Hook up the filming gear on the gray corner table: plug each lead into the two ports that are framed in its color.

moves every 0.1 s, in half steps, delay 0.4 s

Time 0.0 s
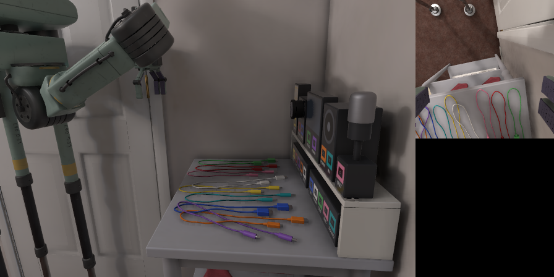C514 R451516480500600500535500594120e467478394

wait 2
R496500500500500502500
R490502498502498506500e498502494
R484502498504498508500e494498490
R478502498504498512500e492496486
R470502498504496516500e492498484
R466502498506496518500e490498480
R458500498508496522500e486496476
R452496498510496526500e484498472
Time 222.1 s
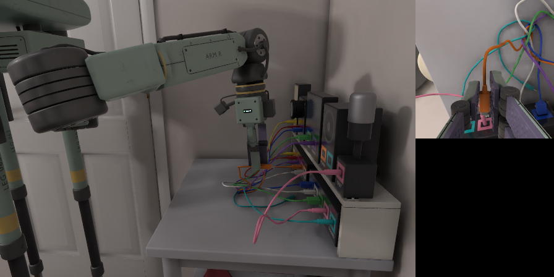C514 R525547395508600497539500592012e450500341

R526522496
R508508498500498498500
hold
hold
R500502500
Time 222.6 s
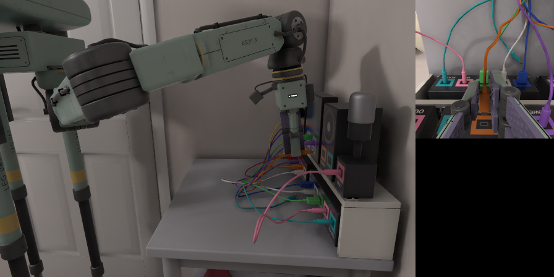C514 R546540394513599498515500599012e463499349

R504502500500502500500
R510502500
R512502498
R510502498
R510500498
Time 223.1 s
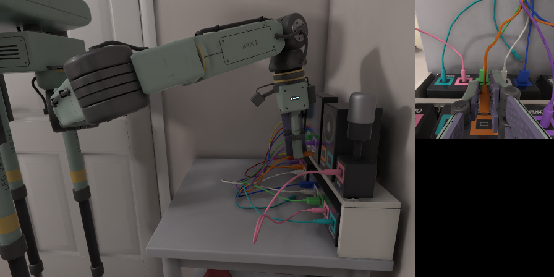C514 R547541394514599498514500599012e463499349

R512500498
R512500498
R510500500
R508498500500502498500
R510496498500502494500
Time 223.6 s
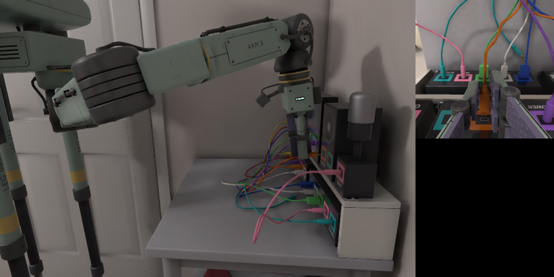C514 R550541394514599498515500599012e465500350

R514492498498500492500
R516490496498500490500
R518490496
R520492496
R522494496e502490504
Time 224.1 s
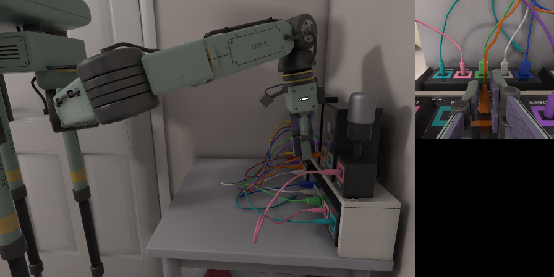C514 R552541394514599498515500599012e466500351

R524496496
R500502500500500500500
hold
hold
hold
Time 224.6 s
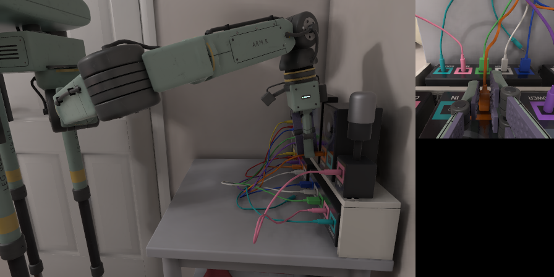C514 R553540393515599498515500599012e467499351

hold
hold
R500500500500500500500
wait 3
R500500500500500500515
hold
hold
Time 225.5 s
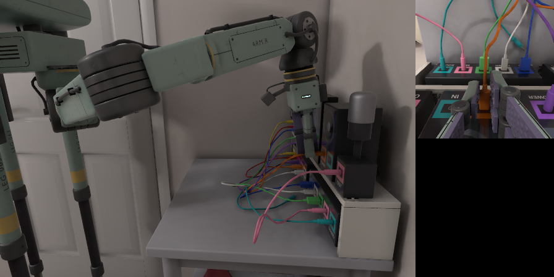C514 R553540393516599497515500599012e467499351

hold
R496496500
R482478504
R460460506500500502500
R424462510500496504500e460482476
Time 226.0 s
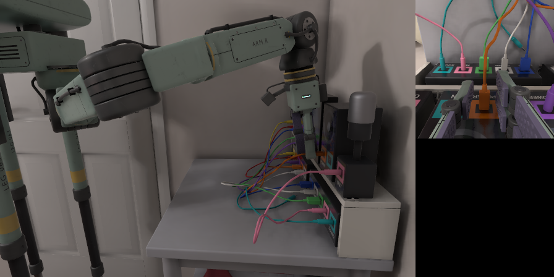C514 R553540393516599497515500599027e467499351

R398478515502492506500e444488466
R384490517502488510500e438494464
R384504515502484512500e434486468
R398540513502484512500e438490472
R424574508502484514500e458516476
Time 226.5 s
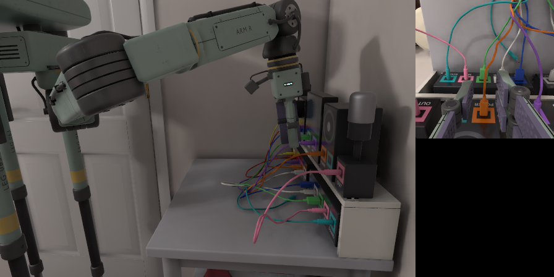C514 R541534395514599498513501599027e462496349

R448602506500484514500e482544482
R470610504500486512500e496556486
R482594504500490508500e502546492
R490562502500494504500e502532496
R496530500e500516498
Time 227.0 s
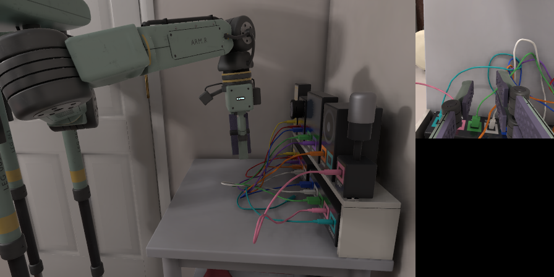C514 R515543398505600500499500600027e446495340

R498510500e500504500
R500500500e500500500
Re500500500
hold
R500500500500500502487
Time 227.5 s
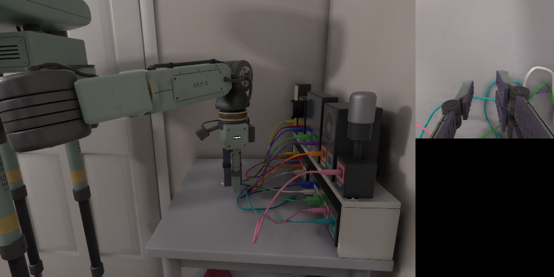C514 R512561399500600500492500600027e445506338

R500512500500500500500
R498532502500502498500
R500550504502504498500
R504558504502504498500e500524498
R520548504500504498500e516516506
R540530504
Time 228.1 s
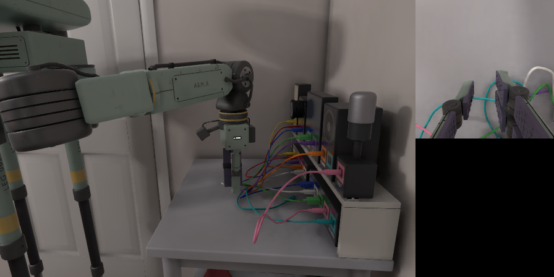C514 R512562399500600500492500600024e446506338

R556516504
R560508504
R554506502
R538510502
R522512500
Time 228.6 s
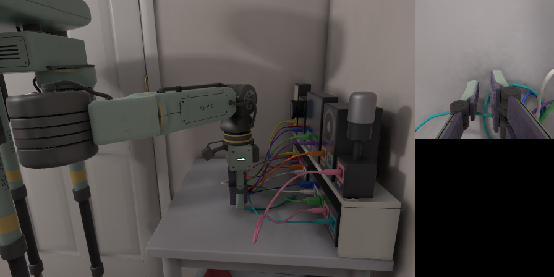C514 R515574400501600500495500600014e449512339

R508510500
R502506500
hold
hold
R502504500500500500504
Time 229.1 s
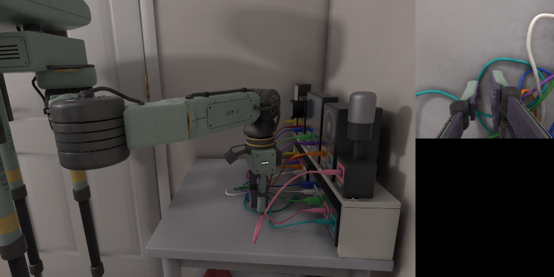C514 R528577400501600500495500600014e457514343

R502500500
R502494500
R500494492
R500498486
R500506488e490496494
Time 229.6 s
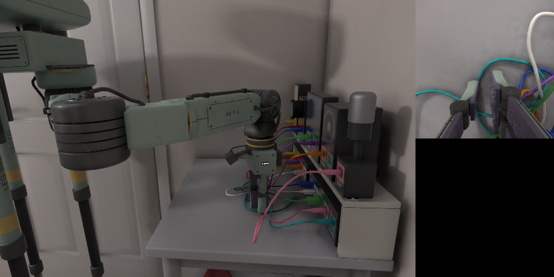C514 R528577400501600500496500600014e458514343

R500512496
hold
hold
R500502498500500500482
hold
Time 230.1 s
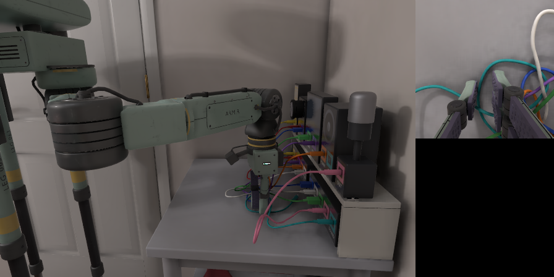C514 R529577398501600500495500600018e457514343

hold
R502500498
hold
R500500500
hold
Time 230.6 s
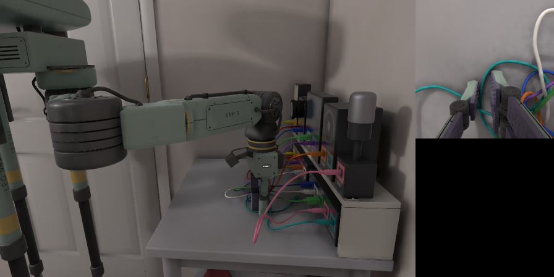C514 R528578398501600500495500600011e456514343

hold
R498500500
R488494500
R474490498
R460490498
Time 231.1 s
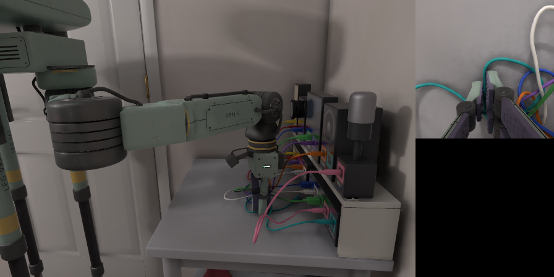C514 R529578398501600500495500600003e456514343

R448496500500502500500
R446500500500518500500e464494484
R450500498500536502500e464490484
R458500498502550502500
R460502498502560502500
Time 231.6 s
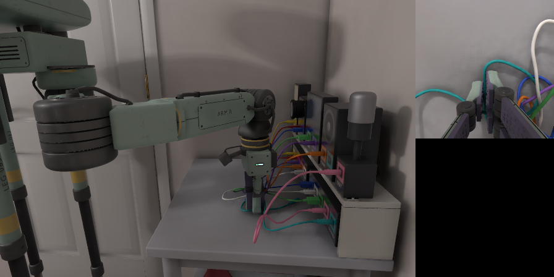C514 R523576398501600500495500600003e452513341

R464500498500562502500
R464500500500564502500e480494494
R464500500500568502500e476492492
R466500498500568502500e476496492
R466502498502566502500e472498492
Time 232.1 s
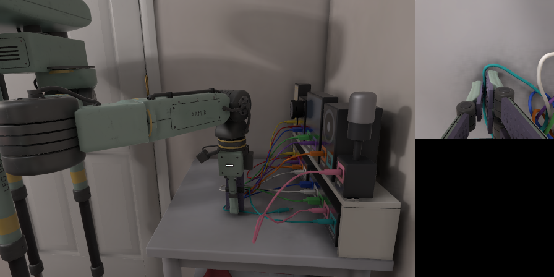C514 R511576398501600500531499595003e443513337

R466500500502566500500
R462500500500564500500
R462500498500558502500
R464502498500542502500
R472500498500526500500
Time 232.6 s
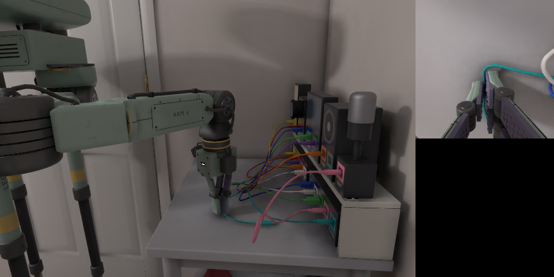C514 R501576397500600500581500559003e436512334

R486500500500512500500
R496500500
hold
hold
R502500508500490500500
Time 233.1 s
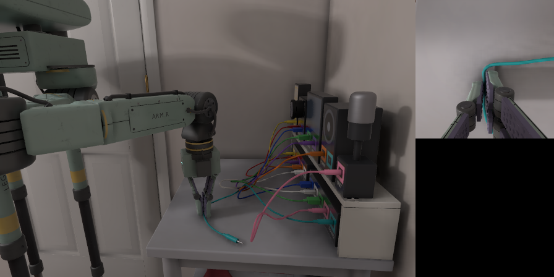C514 R492576397501600500598499518003e428512333

R504500520500478500500e518494502
R506502528500466500500
R508502532500458500500
R508504528500464500500
R506506522500474500500
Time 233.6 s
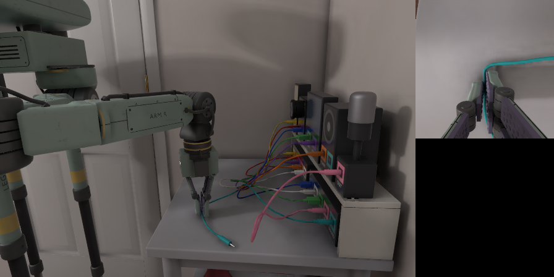C514 R491576397500600500598500517003e429512333

hold
hold
hold
R500500500500500500521
hold
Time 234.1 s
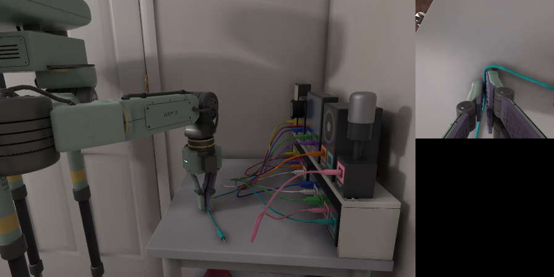C514 R493577405500600500588500548003e437512335

hold
hold
hold
hold
hold
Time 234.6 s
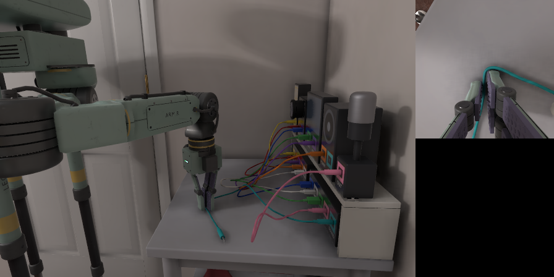C514 R493578405500600500587500549006e437512335

hold
R502476498500502500510
R504450490500504500500
R510438466498510498500e474460496
R516442440496516498500e464462496
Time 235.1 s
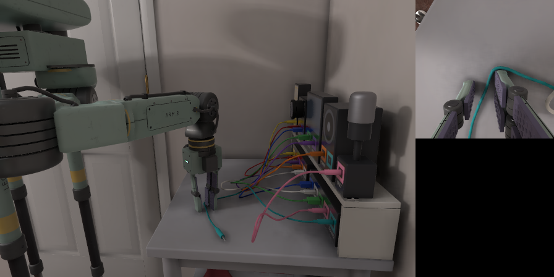C514 R493578405500600500587500549024e437512335

R522454420496518498500e456476494
R523470412496516498500
R522482422496512500500
R516488444496508500500
R508494472
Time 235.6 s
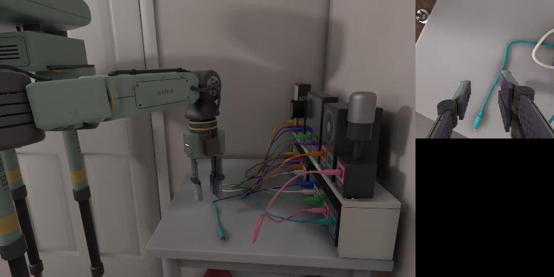C514 R496564396501600498591500541034e432505334

hold
hold
hold
hold
R508522498500512500486
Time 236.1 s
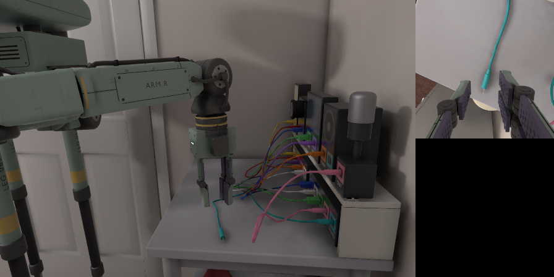C514 R500560381502600496594500534034e424504333

R514544498500526500500
R510554500500534500500e512514500
R504552500500532500500
R502548498498522500500
R502542500500510500500
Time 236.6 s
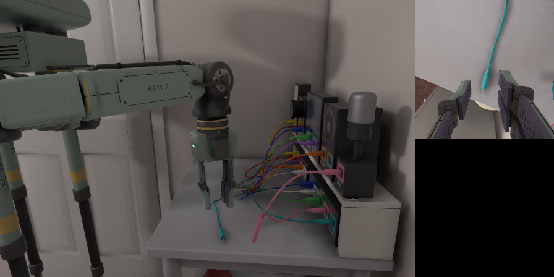C514 R501564381501600495596500528031e425505333

R500528500
R500516500
hold
hold
R500502500500500500480
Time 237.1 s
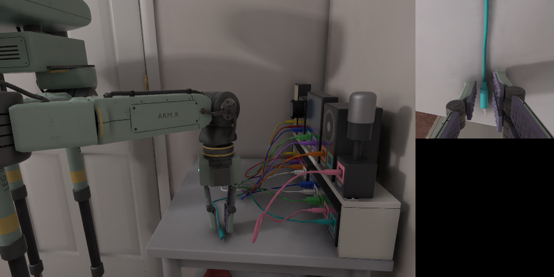C514 R502577381500600495600501508020e428510333

hold
hold
hold
hold
hold
hold
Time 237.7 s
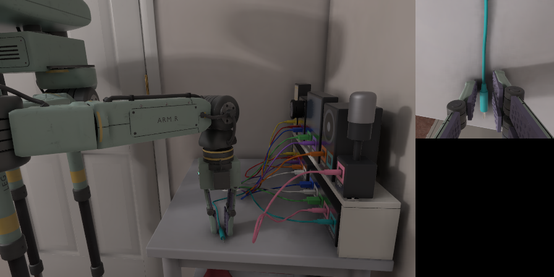C514 R502578381500600495600500508016e428511333

hold
hold
hold
R506474504500498500500
R514448506500492500500
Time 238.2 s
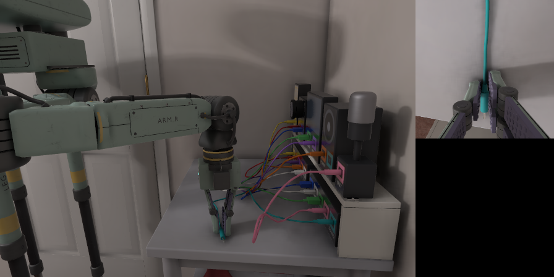C514 R502578381500600495600500508009e428511333

R522426508498476500500e522462508
R528418508498458500500e524456510
R536420508498448500500e526462510
R542428506498442498500e530472512
R550434506498440498500e536476514
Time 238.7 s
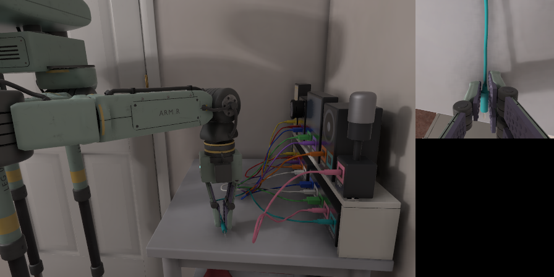C514 R504572381501600495599500511009e429509333

R554442504498440498500
R558448504498438498500
R562452502498438498500
R566454500498440498500
R570458500498442498500e548488524
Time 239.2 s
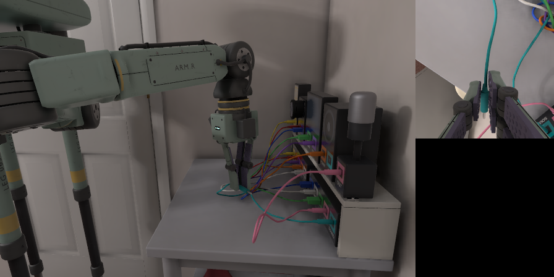C514 R512554383504600494586500551009e437500336

R576474500498444496500e550492526
R580490500498448496500e554504528
R566512498500462498500e544514522
R542526496500480498500
R520520496
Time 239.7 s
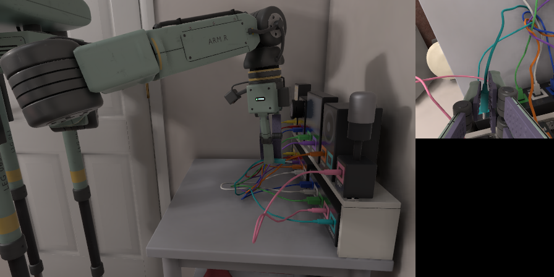C514 R531539383507600497541500591009e450497342

R506508500500498498500
hold
hold
hold
R502500500498500500500
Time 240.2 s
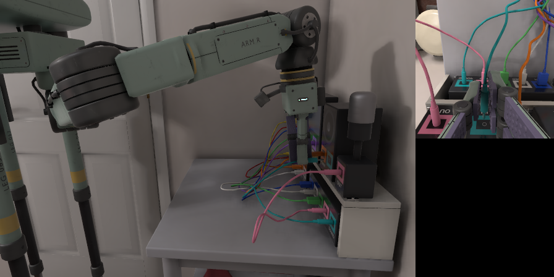C514 R546541383510600499513500599009e460500346

R506500500
R508500498
R510500498
R510500498
R510500500
R510500500500498498500
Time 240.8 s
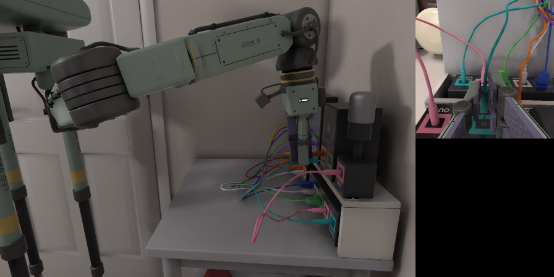C514 R546541383510599498512500599009e460500347

R510498498500498494500
R510498498500500492500
R510496498498500492500
R512496498498500492500
R512494498498500490500
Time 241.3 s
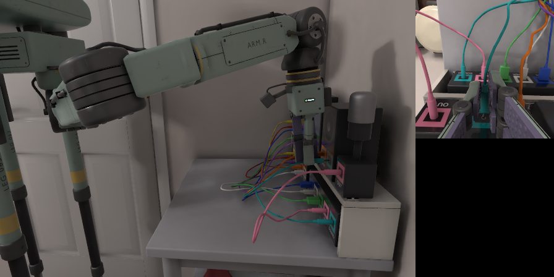C514 R549541383510599498512500599009e462500348

R514494498
R518494498500500492500
R518496498
R518496498
R522498496
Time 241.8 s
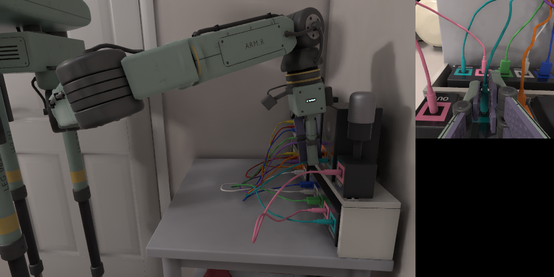C514 R550541382515599498512501599009e461501347

R502502500500500500500
hold
hold
hold
hold
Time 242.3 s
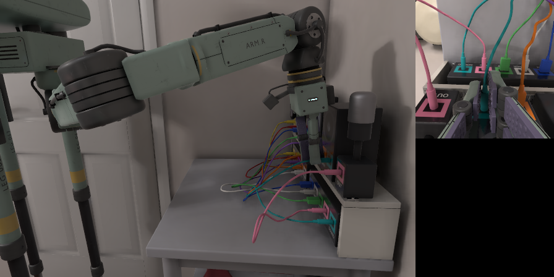C514 R552541382515599498511500599009e462501348

hold
R500500500
hold
hold
hold
R500500500500500500518
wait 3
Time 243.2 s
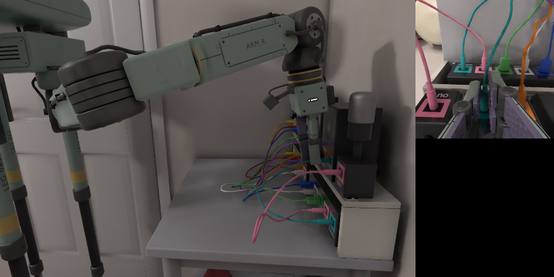C514 R552541382516599498512500599009e462501347

hold
hold
R496496500
R484476504
R466454512
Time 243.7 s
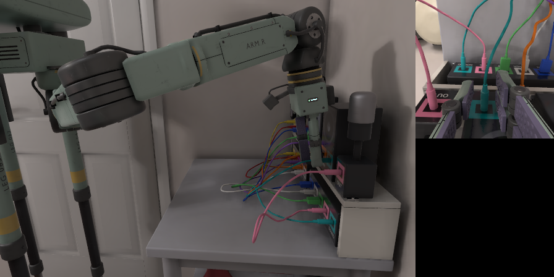C514 R552541382516599498512500599027e462501347

R444446534500500502500
R434452548500500504500e478470494
R456472534e486476498
R484492512
hold
hold
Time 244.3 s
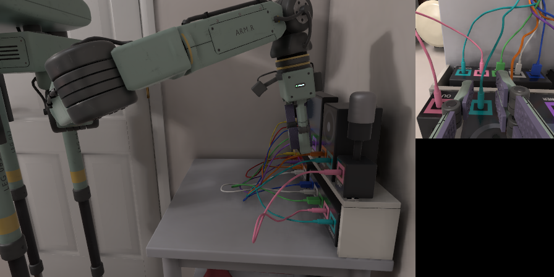C514 R544533386516599498512500599027e458498346

R464482534502502504540
R428466566502502506540
R414458576500502506540e490468504
R416460576500502508540e492462508
R414460578502500510540e496462512
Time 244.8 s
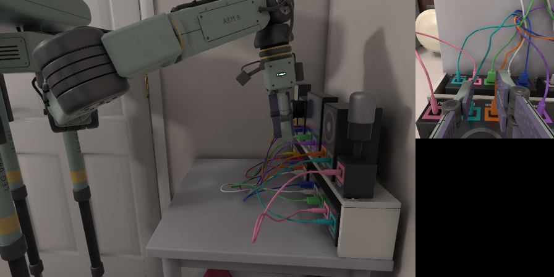C514 R539529390514599498512501599027e457495346

R416460576502500510540e500462516
R414460578502502508540
R414460578502502508540
R414460578502502508540
R418462574502500508535e506454530
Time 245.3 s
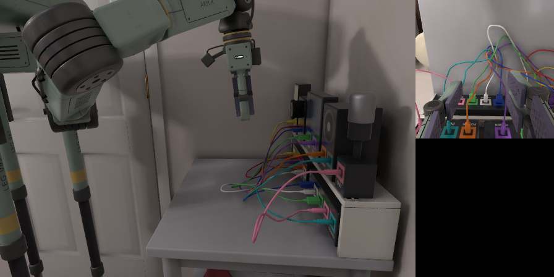C514 R518519409509600499513500599059e454487347

R432470562502500508500
R450478546
R474488524
hold
hold
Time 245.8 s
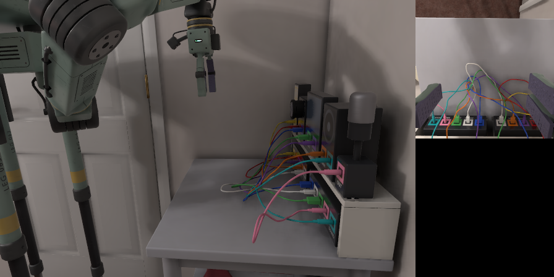C514 R495508430503600499514500599103e455475353

hold
hold
hold
hold
hold
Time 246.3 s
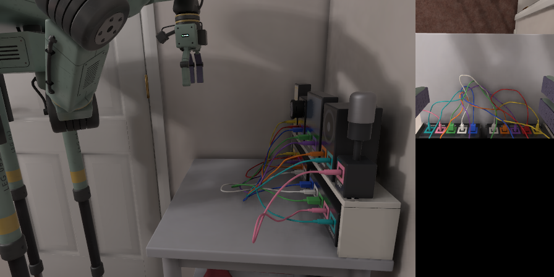C514 R488505436501600500514500599120e456472356

hold
hold
hold
hold
hold
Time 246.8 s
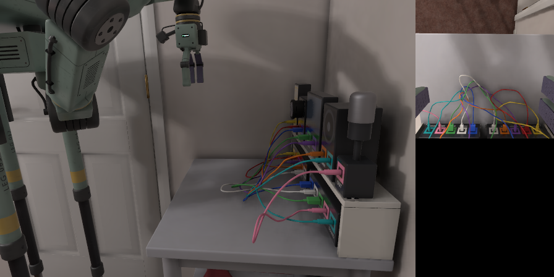C514 R488505436500600500514500599120e456472356

hold
hold
hold
hold
hold
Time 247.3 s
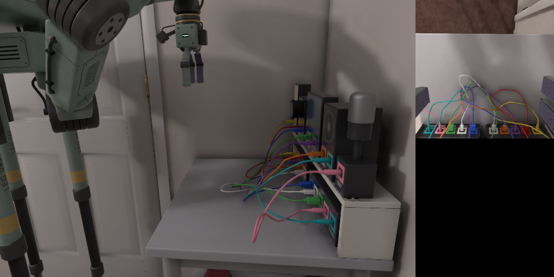C514 R488505436500600500514500599120e456472356

done
